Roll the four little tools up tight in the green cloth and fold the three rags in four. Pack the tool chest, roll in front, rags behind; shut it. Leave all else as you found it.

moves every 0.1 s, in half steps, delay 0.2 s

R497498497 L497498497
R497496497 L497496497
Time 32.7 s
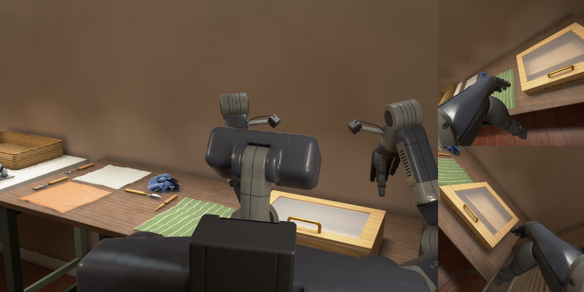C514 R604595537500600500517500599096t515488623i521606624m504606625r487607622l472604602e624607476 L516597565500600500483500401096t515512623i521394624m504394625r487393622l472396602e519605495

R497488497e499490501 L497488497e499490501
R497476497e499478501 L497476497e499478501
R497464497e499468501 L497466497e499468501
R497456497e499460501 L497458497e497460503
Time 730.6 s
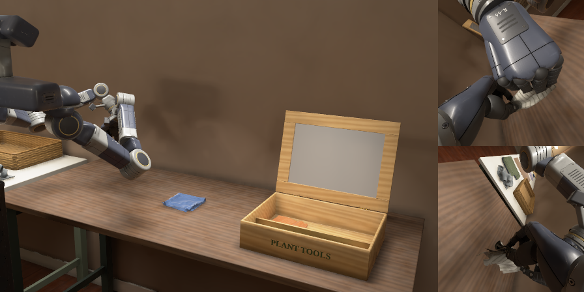C514 R386620728516593532411500545000t511539624i518555626m507545563r490543556l478542551e423620648 L395620747508599515411500545000t516460624i516443626m507455563r490457556l478458551e302597731

B497452500
B498449500
B497447500
B497444500
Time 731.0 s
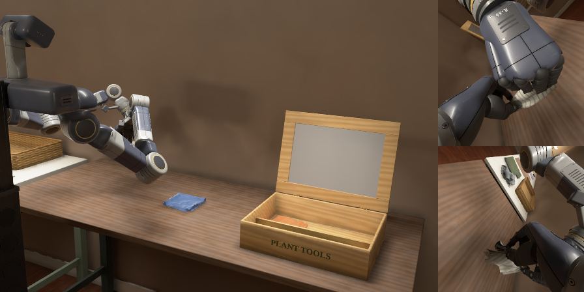C514 R403620718516593532411500545000t511539624i518555626m507545563r490543556l478542551e440620638 L412620737508599515411500545000t516460624i516443626m507455563r490457556l478458551e319597721

B496441500
B497439500
B496437500
B496435500
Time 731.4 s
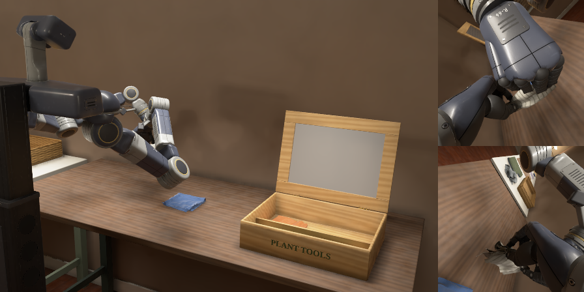C514 R424620706516593532411500545000t511539624i518555626m507545563r490543556l478542551e461620626 L433620725508599515411500545000t516460624i516443626m507455563r490457556l478458551e340597709

B496433500
B496432500
B496431500
B496430500
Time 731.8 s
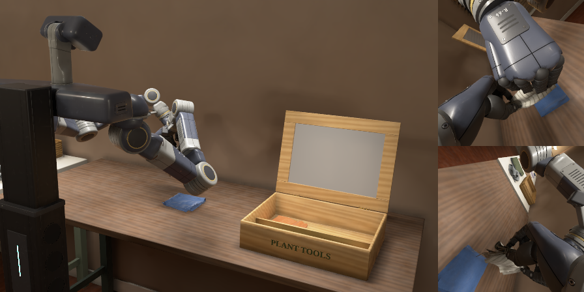C514 R449620692516593532411500545000t511539624i518555626m507545563r490543556l478542551e486620612 L458620710508599515411500545000t516460624i516443626m507455563r490457556l478458551e365597695

B496429500
B496428500
B496428500
B496428500
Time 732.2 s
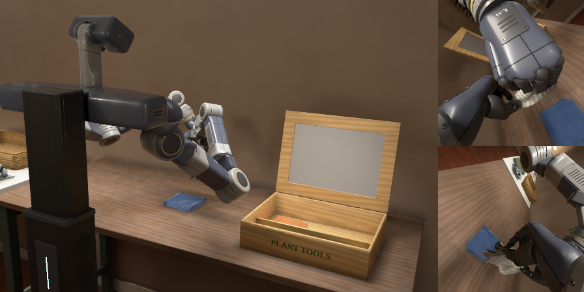C514 R475620676516593532411500545000t511539624i518555626m507545563r490543556l478542551e512620596 L485620695508599515411500545000t516460624i516443626m507455563r490457556l478458551e391597679

B496428500
B496428500
B496429500
B496430500
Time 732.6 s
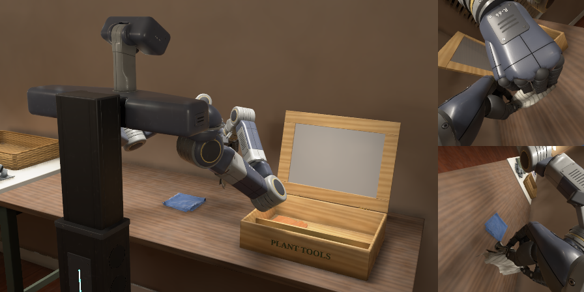C514 R499620663516593532411500545000t511539624i518555626m507545563r490543556l478542551e540620580 L509620681508599515411500545000t516460624i516443626m507455563r490457556l478458551e419597663

B496431500
B496432500
B496433500
B496435500
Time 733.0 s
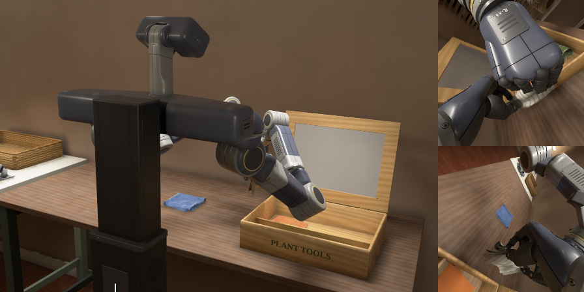C514 R530620645516593532410500545000t511539624i518555626m507545563r490543556l478542551e566620565 L539620664508599515411500545000t516460624i516443626m507455563r490457556l478458551e445597648

B496437500
B496439500
B497441500
B497444500
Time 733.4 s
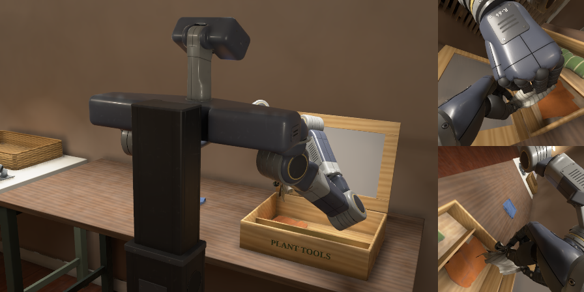C514 R552620632516593532410500545000t511539624i518555626m507545563r490543556l478542551e591620551 L561620651508599515411500545000t516460624i516443626m507455563r490457556l478458551e470597634

B497447500
B497450500
B497453500
B497456500
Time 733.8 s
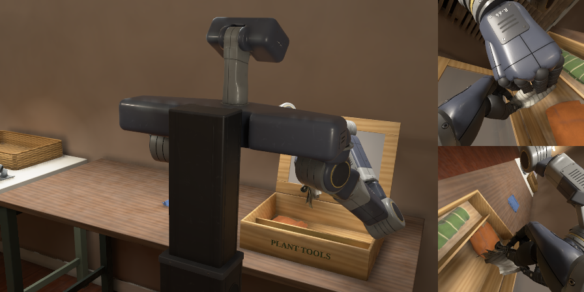C514 R576620618516593532410500545000t511539624i518555626m507545563r490543556l478542551e613620538 L585620637508599515411500545000t516460624i516443626m507455563r490457556l478458551e491597621

B498459500
B498462500
B498466500
B498469500
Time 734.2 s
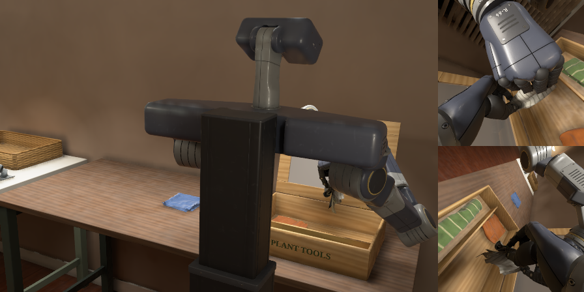C514 R593620608516593532410500545000t511539624i518555626m507545563r490543556l478542551e630620528 L602620627508599515411500545000t516460624i516443626m507455563r490457556l478458551e508597611

B499473500
B499477500
B499481500
B499485500
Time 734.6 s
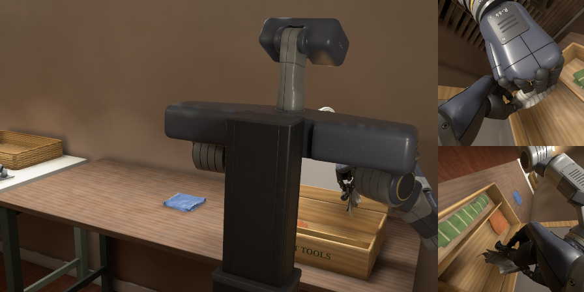C514 R605620601516593532410500545000t511539624i518555626m507545563r490543556l478542551e642620521 L614620620508599515411500545000t516460624i516443626m507455563r490457556l478458551e520597604

B499489500
B499494500
B500497500
hold
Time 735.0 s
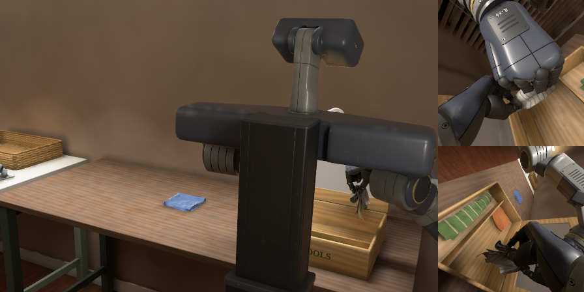C514 R611620598516593532411500545000t511539624i518555626m507545563r490543556l478542551e648620518 L620620616508599515411500545000t516460624i516443626m507455563r490457556l478458551e526597601

hold
hold
hold
hold
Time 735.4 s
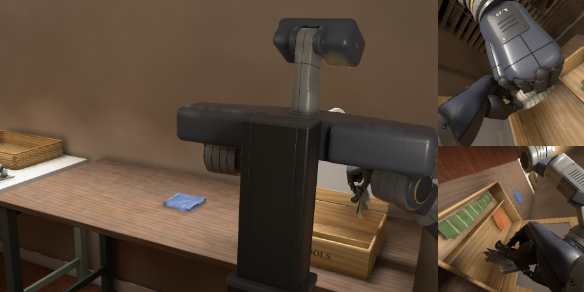C514 R611620598516593532410500545000t511539624i518555626m507545563r490543556l478542551e648620518 L621620616508599515411500545000t516460624i516443626m507455563r490457556l478458551e527597601

hold
hold
R501506499 L501506499
R506514497 L506514497
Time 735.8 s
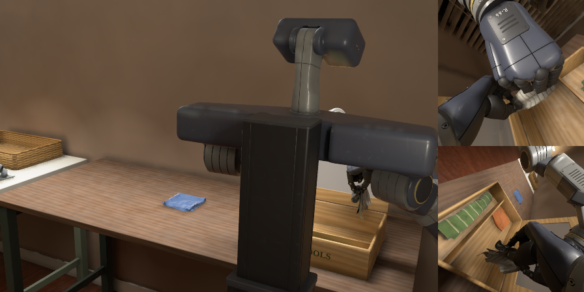C514 R611620598516593532411500545000t511539624i518555626m507545563r490543556l478542551e648620518 L621620616508599515411500545000t516460624i516443626m507455563r490457556l478458551e527597601

R510522495 L510522495
R515528495 L514528494
R518532495 L515534495
R518536495 L518536495
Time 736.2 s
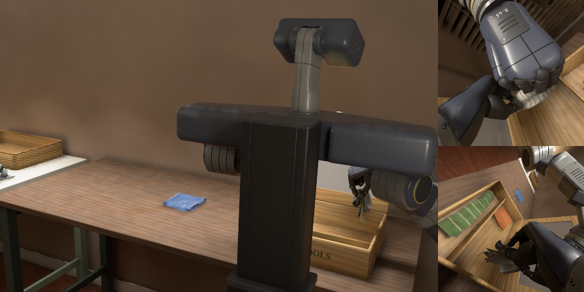C514 R613623597516593532410500545000t511539624i518555626m507545563r490543556l478542551e648621516 L622623616508599515411500545000t516460624i516443626m507455563r490457556l478458551e528598600

R517536494 L517536494
R517536494 L517534494
R517536494 L515536495
R515536495 L515536495
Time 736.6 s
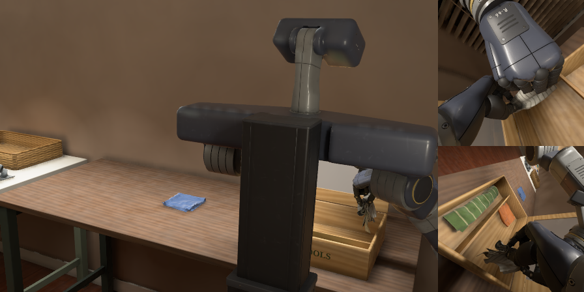C514 R617632596516593532410500545000t511539624i518555626m507545563r490543556l478542551e646626511 L627632615508599515411500545000t516460624i516443626m507455563r490457556l478458551e531601598

R513536495 L513536495
R508538497 L510538495501500499500
R504538498 L506540497
R503538497 L501538499
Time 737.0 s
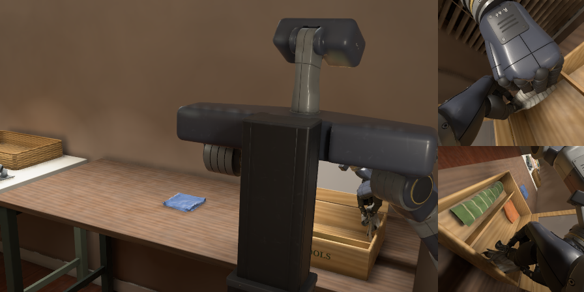C514 R621640596516593532411500545000t511539624i518555626m507545563r490543556l478542551e644630506 L630640614508599515411500545000t516460624i516443626m507455563r490457556l478458551e533603595

R500536497 L499534499
R499532499 L497530497e500506497
R497524497 L499524499
R499514499 L497516500
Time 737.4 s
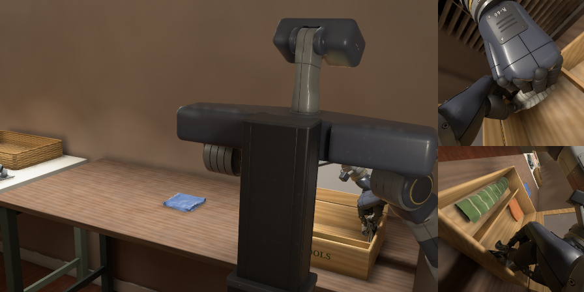C514 R622648596516593532411500545000t511539624i518555626m507545563r490543556l478542551e641634503 L631647614508598516411500545000t516460624i516443626m507455563r490457556l478458551e534607593

R499506499 L497506497
hold
L499498499
hold
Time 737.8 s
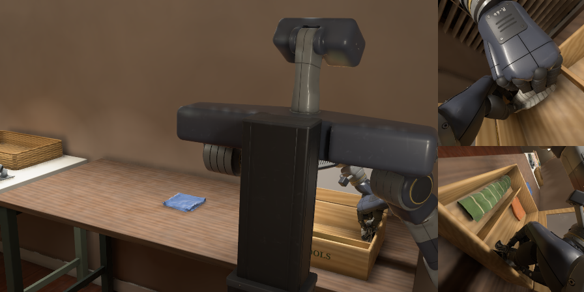C514 R622652596516593532410500545000t511539624i518555626m507545563r490543556l478542551e639635502 L631652614508598516411500545000t516460624i516443626m507455563r490457556l478458551e534608593

R496500499
R494504500500502500500 L494502500
R490508502 L490508502
R486514503500500497500 L486514503499500499500
R485518505498500496500 L485518505498500496500
R482522508498502496500e500500506 L480522506498500496500
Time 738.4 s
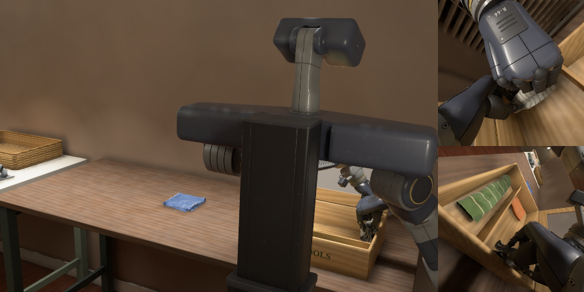C514 R621653596516593532411500545000t511539624i518555626m507545563r490543556l478542551e638636502 L630653614508598516411500545000t516460624i516443626m507455563r490457556l478458551e533609593

R479524508498502496500 L479524508498500496500
R479522508498502496500 L479522508498500496500
R479520508 L478522509498502496500
R478520509 L478520509
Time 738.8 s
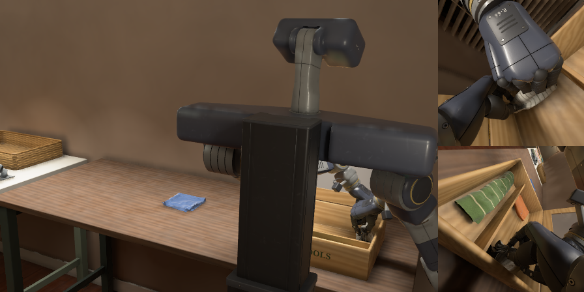C514 R618657597519593531411503546000t511539624i518555626m507545563r490543556l478542551e638636502 L628657616511598514411503545000t516460624i516443626m507455563r490457556l478458551e530612592

R476520508 L476518508499500499500
R476516508 L475516509
R475516509 L475518509
R475518509 L475516509
